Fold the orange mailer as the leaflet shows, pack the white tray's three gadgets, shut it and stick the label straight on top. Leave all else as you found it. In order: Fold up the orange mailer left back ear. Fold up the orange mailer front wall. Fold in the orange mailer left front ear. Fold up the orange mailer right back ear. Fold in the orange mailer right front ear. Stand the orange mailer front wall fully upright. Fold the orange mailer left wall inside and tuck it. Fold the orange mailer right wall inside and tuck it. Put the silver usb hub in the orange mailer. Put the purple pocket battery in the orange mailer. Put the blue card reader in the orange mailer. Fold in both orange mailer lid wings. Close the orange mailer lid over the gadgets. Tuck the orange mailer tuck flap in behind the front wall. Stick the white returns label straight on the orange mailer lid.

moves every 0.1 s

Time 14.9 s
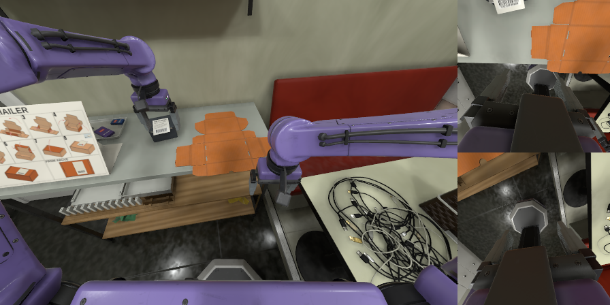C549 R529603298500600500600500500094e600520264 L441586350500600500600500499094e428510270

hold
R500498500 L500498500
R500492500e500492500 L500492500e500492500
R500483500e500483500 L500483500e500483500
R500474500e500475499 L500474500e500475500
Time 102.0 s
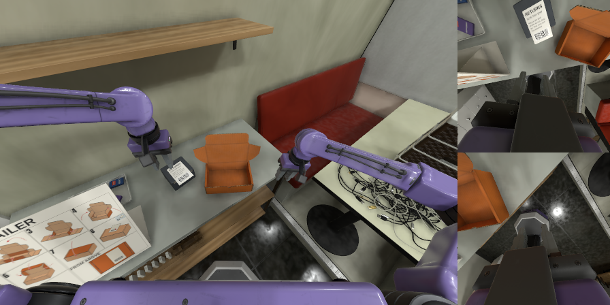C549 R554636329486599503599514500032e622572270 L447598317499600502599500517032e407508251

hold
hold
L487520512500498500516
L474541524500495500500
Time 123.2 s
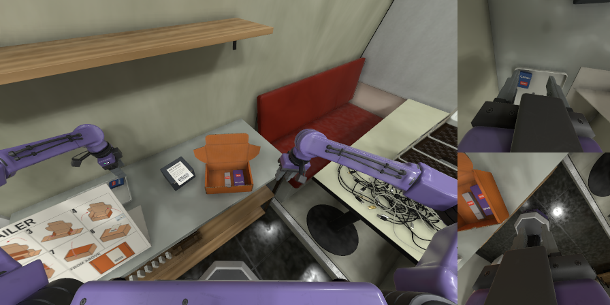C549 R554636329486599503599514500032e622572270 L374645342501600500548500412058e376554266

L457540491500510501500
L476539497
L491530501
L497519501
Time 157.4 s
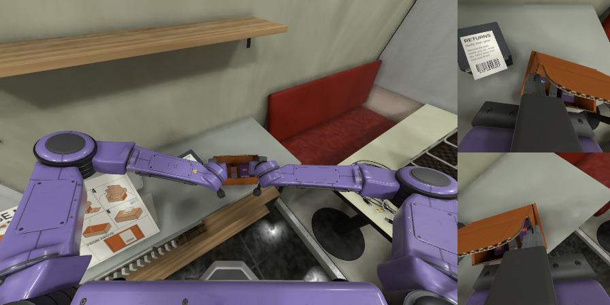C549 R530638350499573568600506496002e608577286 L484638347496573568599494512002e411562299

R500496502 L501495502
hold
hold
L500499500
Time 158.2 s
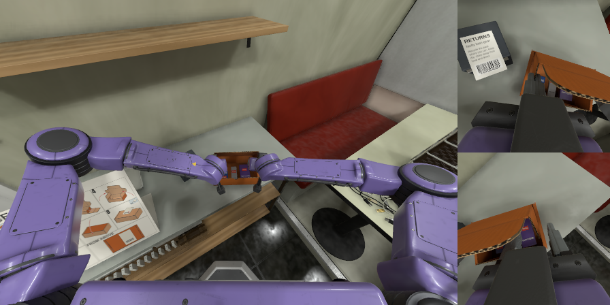C549 R530637350499576565600506495055e607575286 L484637348496576565599494512002e411560298

hold
hold
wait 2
R501492493
R503479482
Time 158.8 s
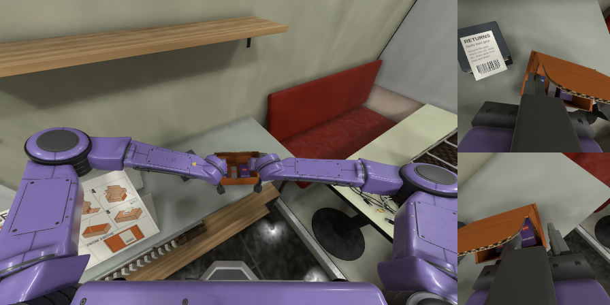C549 R530636349499576565600506495055e608575286 L484637348496576565599494512002e411560298

R518472477495496501500
R541477481487488503500
R551487502482482505500e540492452
R542497531481480506500e520498476
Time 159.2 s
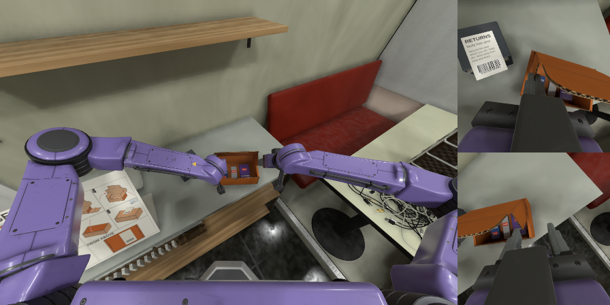C549 R542629345488584553599509508055e619571275 L484637348496575566599494513002e411560299

R526503555481480507500e494501508 Le500499500
R516507568482481506500e476504530
R505507564483479509500e466508539
R493505552483476516500e460516539
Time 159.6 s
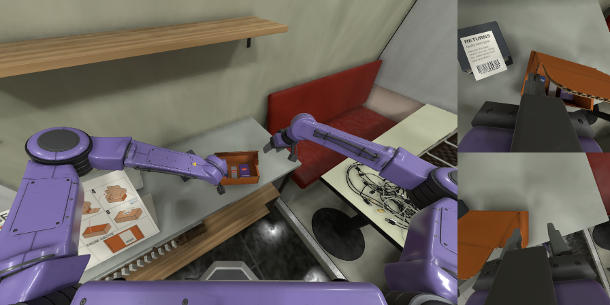C549 R548631366471591528594521528055e614572280 L484637348496576565599495513002e412559298

R481504538485473522500e454523538
R472503528487473526500
R461506518491474527500
R446509506495478527500
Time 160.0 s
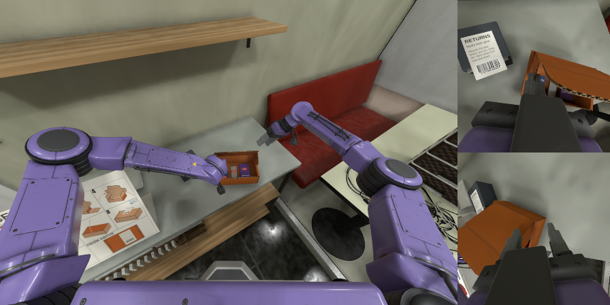C549 R538633375441580500570552549055e596580293 L484637348496575565599495513002e411560298

R434513495497484525500
R428515487496493519500e466526508
R436516484495499512500
R459513485
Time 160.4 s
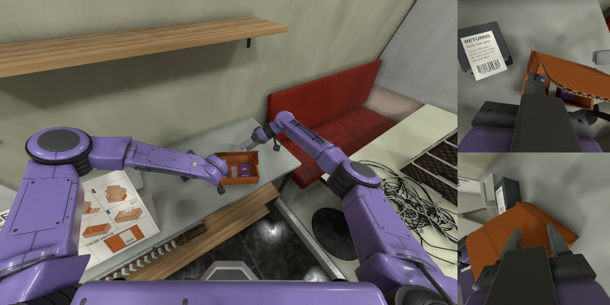C549 R515638372425566490553568552055e582588298 L484637348496576565599495513002e412560298

R481510488498502502500
R496506492
R501504494
hold
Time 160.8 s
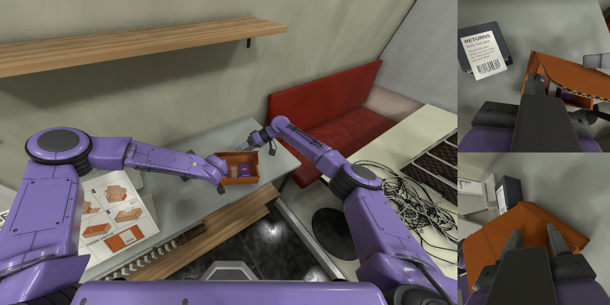C549 R512640369424565491553569550055e584590297 L484637348496576565599495513002e411560298

hold
hold
L500499500500500500528
hold
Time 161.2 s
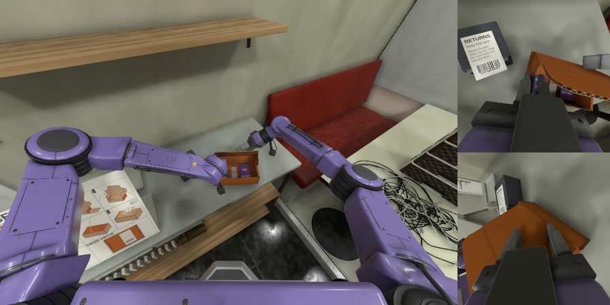C549 R513640369425565491553569550055e584590297 L484637348496576565599495512029e411560298

hold
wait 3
L499499499
L499488489
L499472476
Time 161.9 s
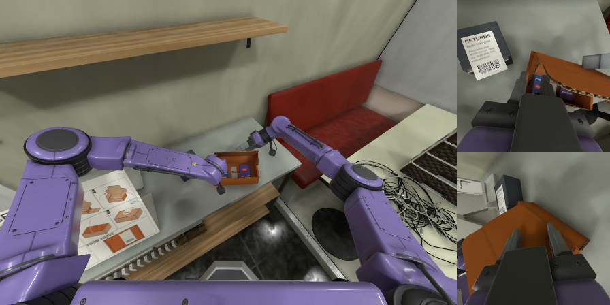C549 R513640369425565491553569550055e584590296 L484636347496576565599494512030e411559298

L504455470495502500500e489474489
L510444471488505500500e490469487
L520441480483506501500e500469490
L529442489482506502500e515470496
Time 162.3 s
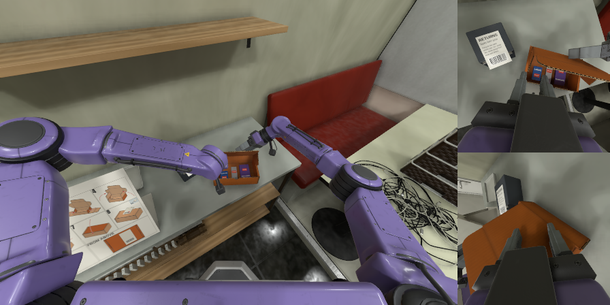C549 R513640369425565491553569550055e584590297 L486620338498582558600496509030e408549294

R500501500 L540449500484504502500e533475503
L550456509487502502500e547480508
L558474516491501502500e559492513
L561492521494501501500e563504514
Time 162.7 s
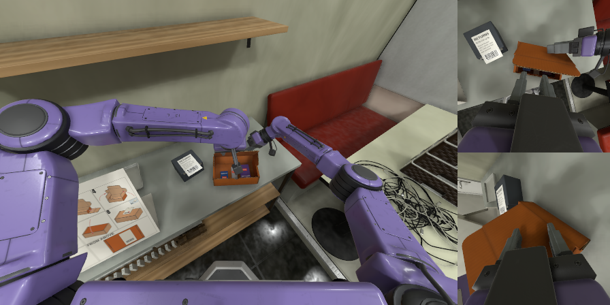C549 R513640369425565491553569550055e584590297 L501604340498590544600499506030e422542296

L546504518e549510511
L526505511
hold
hold
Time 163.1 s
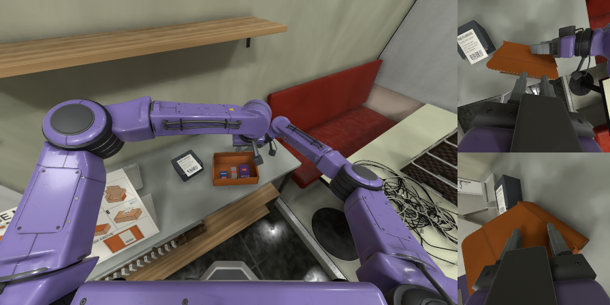C549 R512641368424565491553569550055e584590296 L513605344497591541600500505030e434544298

hold
L500500500
hold
hold
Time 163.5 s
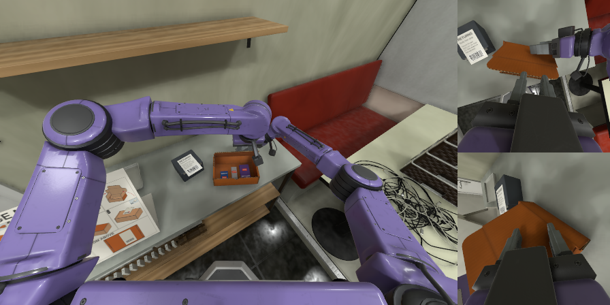C549 R512640369425565491553569550055e584590297 L513605344498591541600500505030e434545299

L501500501
hold
hold
hold
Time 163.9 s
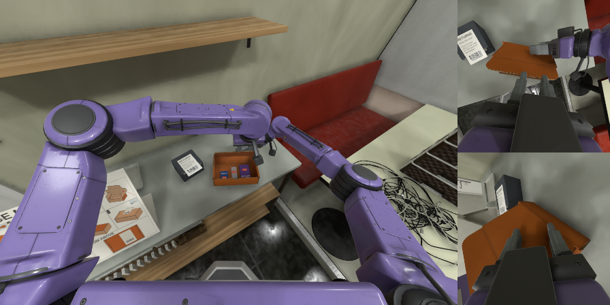C549 R513640369425565491553569550055e584590297 L514605345498591541600500505030e435545299

R500501500499499500500 L500507501499500500536
R499501500 L499513502
R499501500499499500500 L499517504
L499515505
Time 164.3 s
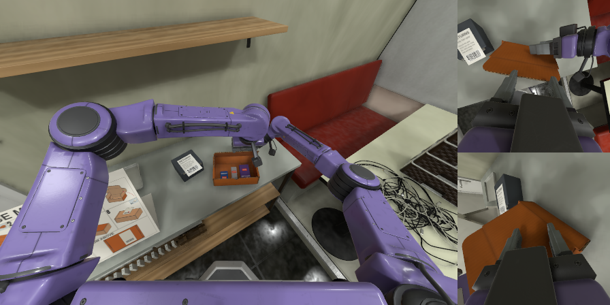C549 R512641369425565489552569550055e583590297 L513609346498592540600500505066e435546299

L500511504
R500500500500499500500 L500507502
R500500499501499500500 L500507497501500500500
R499500499 L500510492502500500500e498504501
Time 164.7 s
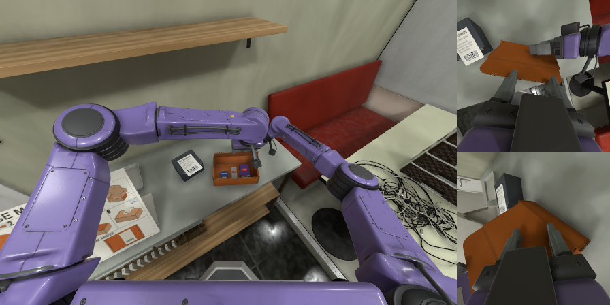C549 R512641369425565489552569551055e582590298 L513612346498591541600500505066e435547300

R499501500502499500500 L500515488504500500500e498503501
R500501500 L500518486505500500500e499503501
R500501500501499499500 L500522486506500501500e501502501
L500525487507500501500e504503501
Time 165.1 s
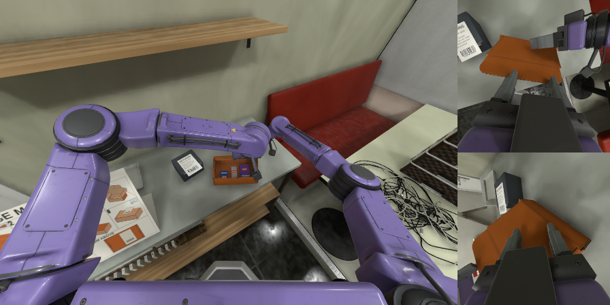C549 R512641369425565490552568552056e583590298 L514617341498589546600500506066e435548301

L500528490507500501500e506505502
L500530494508500500500e507509503
L500531500508500501500
L499532505508500501500
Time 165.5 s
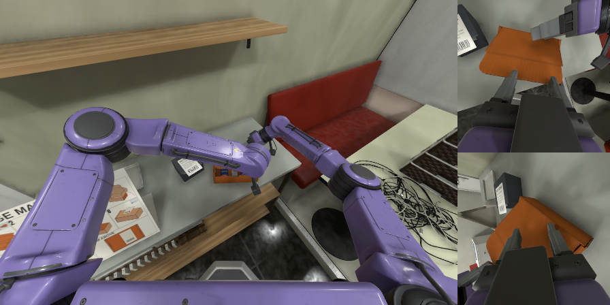C549 R513640369425566491552567553056e583590298 L514626337497584554600500505066e437550302

L498528514
L497525521
R499505498499499500500 L497519525
R499506497499498500500 L497516526
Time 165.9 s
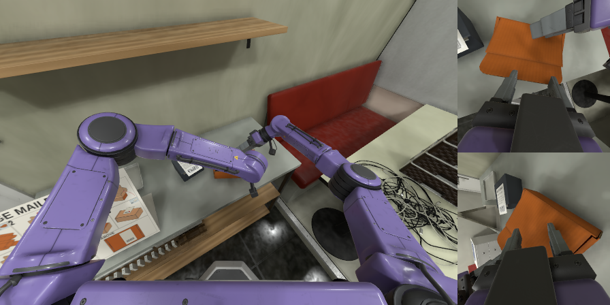C549 R512640370425566491552566555056e583590298 L514633341498583556600500504066e439553302

R499506496500498500500 L497513523e502513503
R499504497501498499500 L498512517e502513503
R499503496504497499500 L499510507501499500500
R498504495507495498500 L500510500
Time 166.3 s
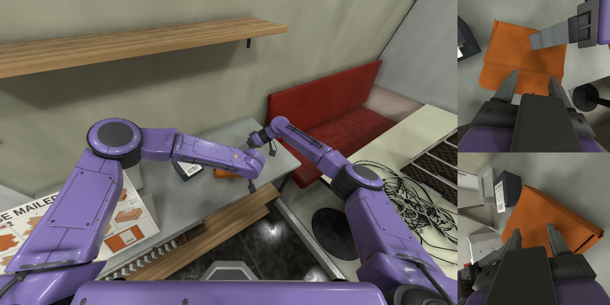C549 R512641368426567491551564558055e585590297 L513637346497582557600500506066e439557303

R497506494510492498500 L500514492
R497507493514489497500 L501518487
R496508492516487496500 L501521484
R495509492518485496500e507505496 L500523485
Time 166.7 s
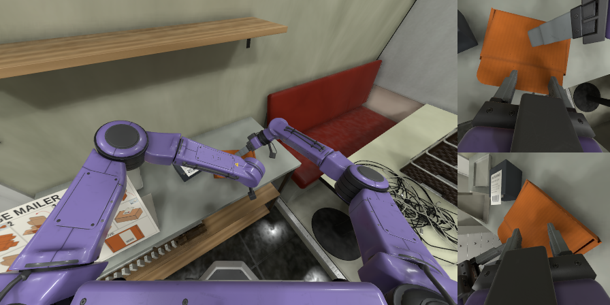C549 R511643366430571494545551574055e587590296 L513643342496582557600500506066e441559303

R495508494516486496500 L500521488
R496506495514488497500 L500518491
R496504497516488495500 L500511495
R495502497518487494500
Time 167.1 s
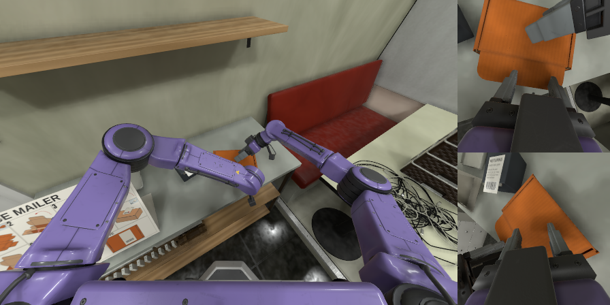C549 R510645364434575497534533588055e589591294 L514648339497582557600500506066e443561303

R496500498515489494500
hold
hold
hold
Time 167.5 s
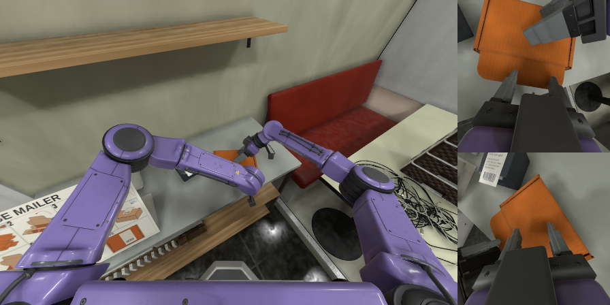C549 R509645364438578500529522593055e590590294 L514648338497582557600500506066e443561303

hold
hold
hold
L499500499
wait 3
R498493509495506505524
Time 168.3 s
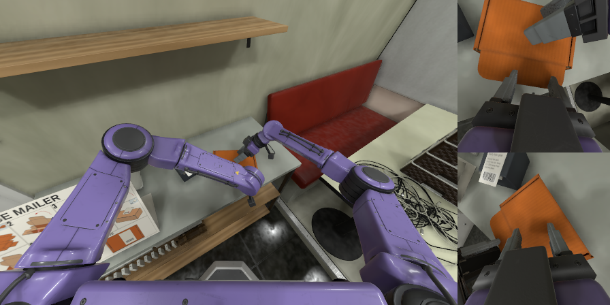C549 R509644364438578500529523593055e590590294 L513648338497582557600500506066e443561303

R497487518490512510500
R495485530484519517500
R494488538480524520500e471512507
R494496541479526522500
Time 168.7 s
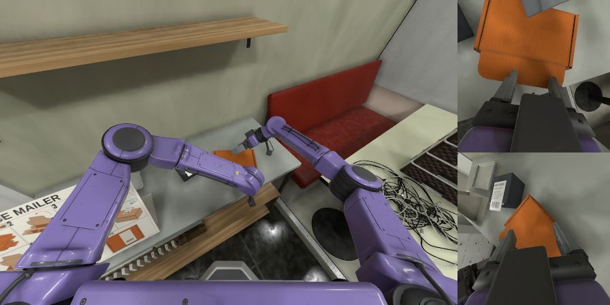C549 R508640374424565502542546579079e584591296 L513648338497582557600500506066e442561303

R494506538480524521500
R496516524486517515500
R498521510
R500521500
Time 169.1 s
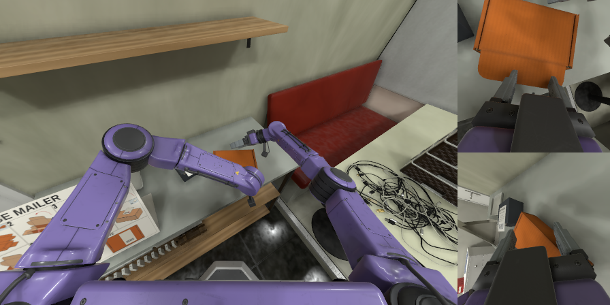C549 R507645381415553507545564562079e572596298 L513649338497582557600500506066e443561303

R501517495
R500511496
hold
R500502499
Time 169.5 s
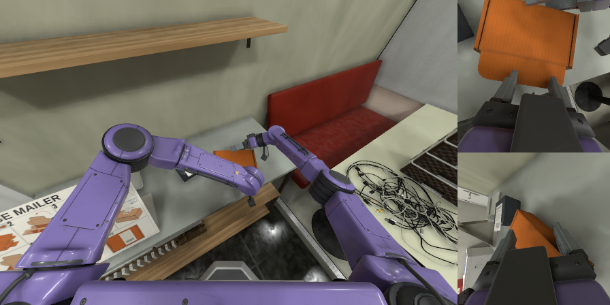C549 R507648380415553508546564562079e572598297 L513649338497582557600500506066e443561303

hold
hold
hold
R500499498 L500505498500501500500e498507501
R501498495500500499500 L500510495
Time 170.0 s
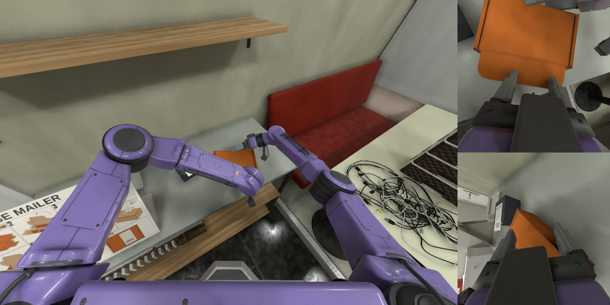C549 R507648380415553508546564562079e573598297 L513649338497582557600500505066e442562303

R501498489500499499500 L500515491
R501498483500496500500 L501518487
R501497478500494500500 L501518485
R501498475499492500500 L501518483
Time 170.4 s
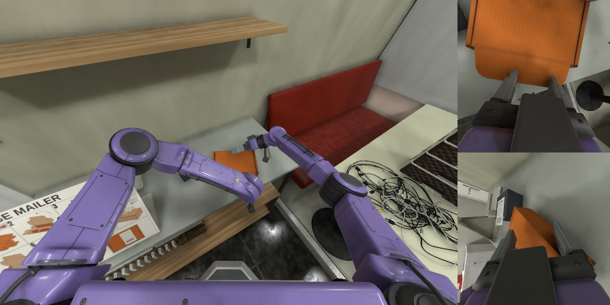C549 R507647375416554505544563564080e580598296 L514654334497582558600500505066e444565304

R500498475499492500500 L500516484
R500500477499493501500 L500513486
R500500484 L499509493
R500501490499497501500 L500506498
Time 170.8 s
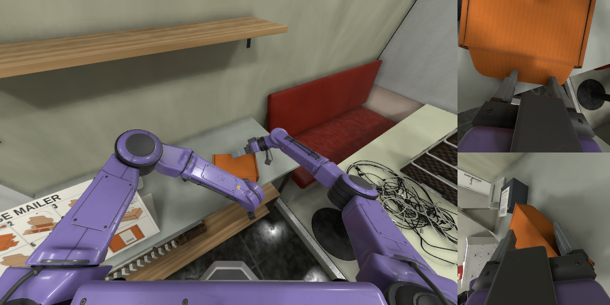C549 R507646369415553500539563567080e585598294 L514657330497581558600500505066e446566304

R499502495 L500500504
L500492507e492499501
Re497504499 L499484509e491493499
L499478511e490490500
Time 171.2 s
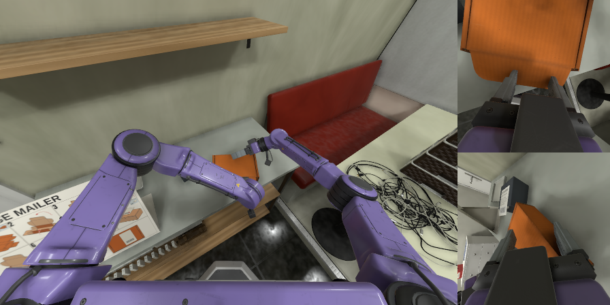C549 R507647368415553499539563567080e585599293 L514655331497582557600500505066e444566303

L499477513
L499477513
L499480512
L500483510
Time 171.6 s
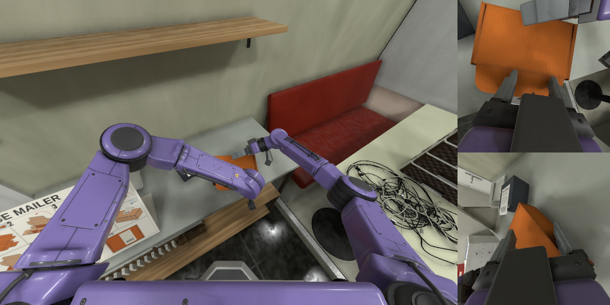C549 R507647367415553498539564567080e585600293 L513647335497582557600500505066e442561303

L500489506
hold
hold
hold
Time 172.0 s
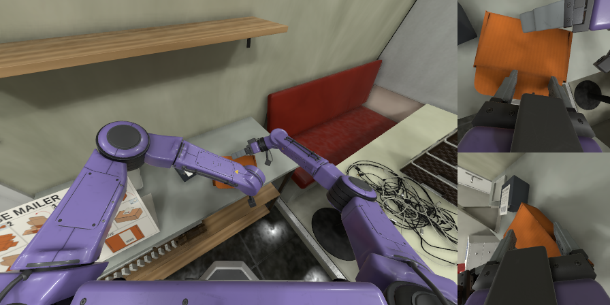C549 R507647367415553498538564567080e585600293 L513645337497582557600500505066e441560303

hold
R500499500 L499491492490500499500
R500498500 L499481483478500499500e482493499
R500496500 L499471475467500498500e478494499
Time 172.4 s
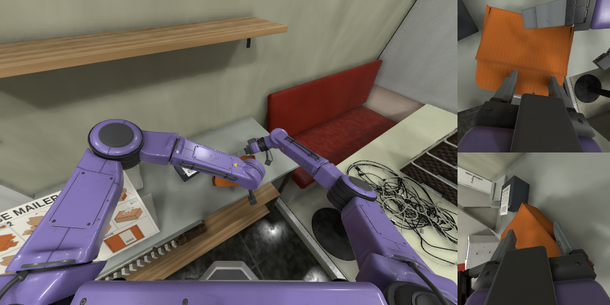C549 R507646368415553498538564567079e585599293 L513641333498589545600500505066e439558303

R499496500 L500468470460501498500e483499500
R500496500 L501468472456500498500e490505501
R500497500 L502471477454501497500e499510502
L502478485455501497500e509517503
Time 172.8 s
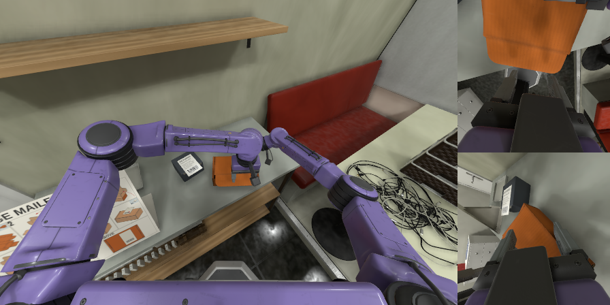C549 R507645368415553498538564567079e586599293 L513631325500600497600500505066e434559303

L502485493459501497500e518519503
L501492498472500498500e516515502
L501496500485500499500e511509501
hold
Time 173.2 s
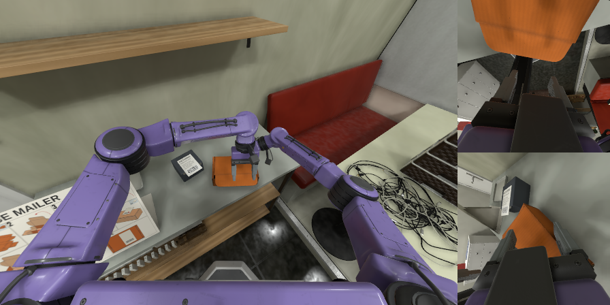C549 R507645367415553498538564566079e586599293 L514628324502594466600500504066e439564303

hold
hold
hold
L499519491506500500500
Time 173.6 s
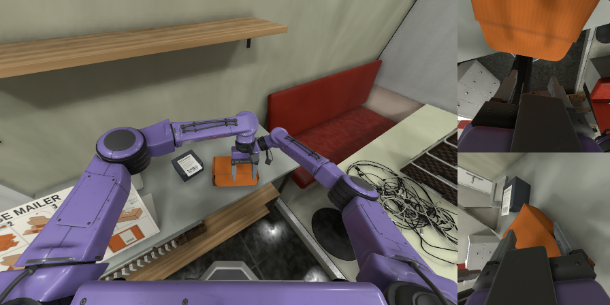C549 R507645367415553498538564567079e586599293 L514628324502594466600500504066e439564304

L499538483512501501500e488510501
L498552481516501501500
L498551487516501500500
L498540496513501500500
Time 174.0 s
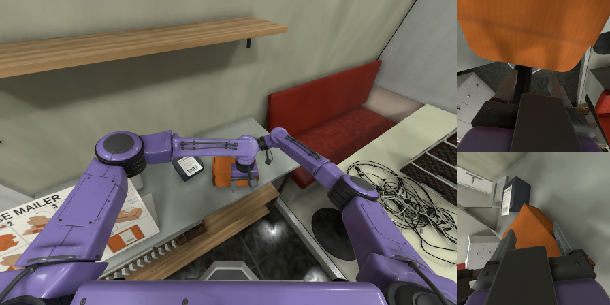C549 R507645368415553498538564567080e586599293 L513645319500598483600500503066e436568304

L499526502509501500500
L500514506e499508500
L499508507502500500500
L499505507503500500500
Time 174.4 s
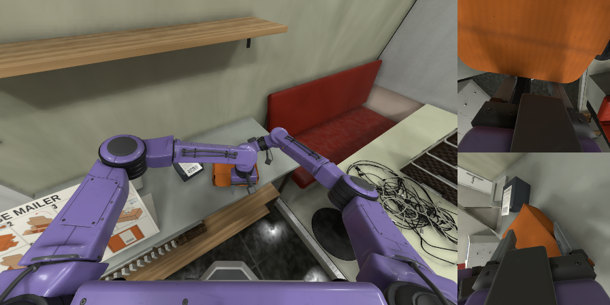C549 R507645367415553498538564567079e586599293 L513650320500599488600500503066e436570304

L499504507505500500500
L500503509507500500500
L500501512507500500500
L500498516508500500500
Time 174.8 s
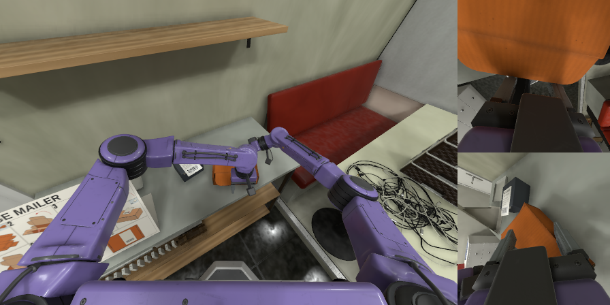C549 R507645368415553499539563567081e586599293 L513651323500600495600500503066e436570304

L499495519508500500500
L498494522509500500500
L498495524509500500500e500498500
L498497524509500500500
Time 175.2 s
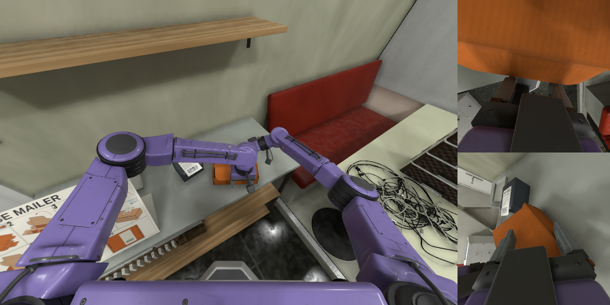C549 R507645368415553499539563567080e586599293 L512649329500600505600500503066e436568304

L499497525510500500500
L499497524511500500500
L499497523511500500500
L499498516509500500500
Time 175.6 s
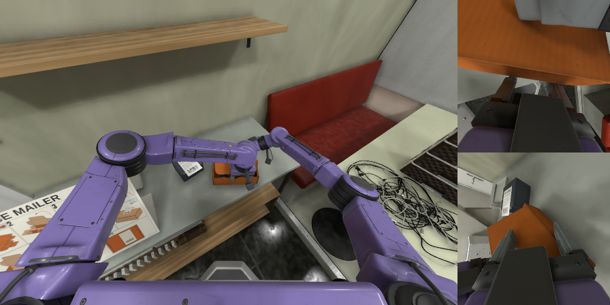C549 R507644368415553499538564567080e586599293 L512649336500599516600500503066e437567304

L500498510
hold
hold
hold
R500504499 L500498505502500500500e499501500
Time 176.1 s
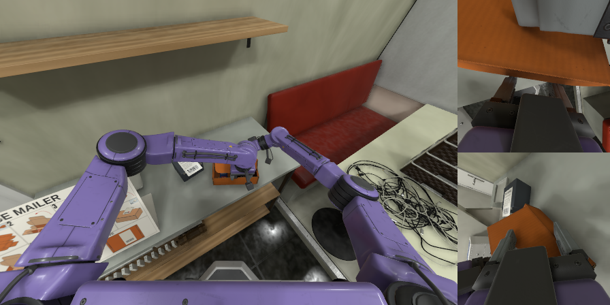C549 R507644368415552499538564566080e586599293 L512649338500598519600500503066e437566304

R500505499 L500497507504500500500e499500500
R500507499501499499500 L499497508506500500500e499498500
R499509498502499499500 L499496508508500500500e500496500
R498512496504498499500 L499495505510500501500e499492499
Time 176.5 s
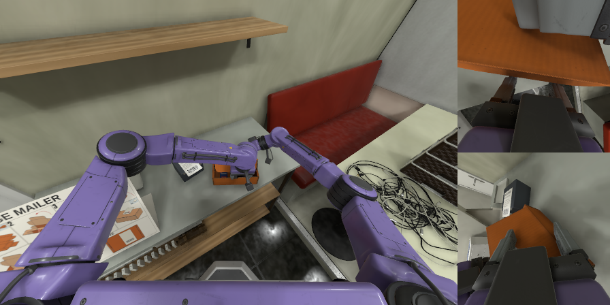C549 R507644369414552499538565566080e585599293 L512649339500597524600500503066e437567304

R498514495505496498500 L499495502512500501500e499491499
R498515494507495497500 L500495498511500501500
R498509495508494497500 L500497494508500501500
R499509495507495496500 L500499493505500500500
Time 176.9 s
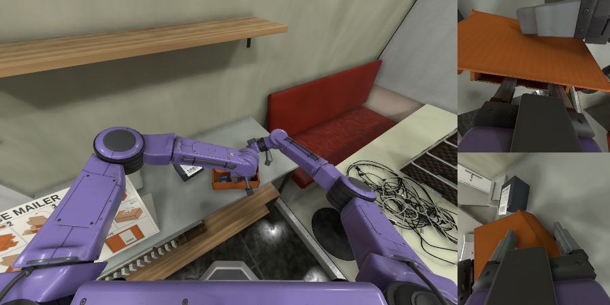C549 R507647368415553499537560571080e585600293 L512648339499593536600500503066e437564304

R500510494506495496500 L500499493
R500511495504496496500
hold
hold
